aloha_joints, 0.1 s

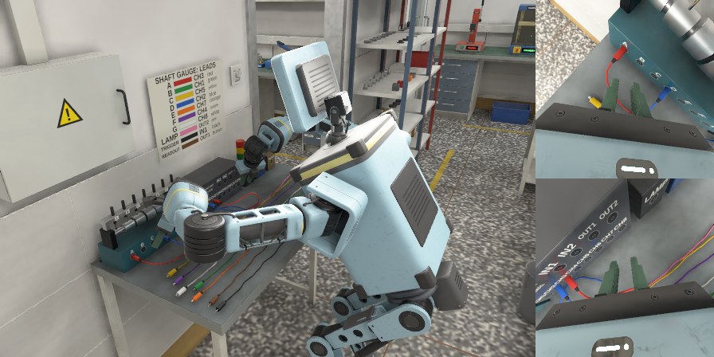R joints 134 21 -102 103 -109 91 -68, 565 -99 92, 43 -25 -87, -50 -87 0, 22. L joints 139 64 -108 110 -114 77 -102, 575 395 90, 44 24 -86, 48 -88 -1, 22. Torso joints 325. Base. Camera -297 1140 829, 47 -77 -44, -86 -51 -3
[2.424, 1.114, -1.887, 1.921, -1.994, 1.345, -1.778, 0.20, 2.347, 0.363, -1.774, 1.795, -1.894, 1.593, -1.188, 0.20, 0.325, 0.000, 0.000, 0.000]

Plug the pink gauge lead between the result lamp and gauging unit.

[2.442, 1.035, -1.912, 1.934, -1.988, 1.440, -1.555, 0.20, 2.352, 0.453, -1.788, 1.835, -1.876, 1.650, -1.095, 0.20, 0.325, 0.000, 0.000, 0.000]
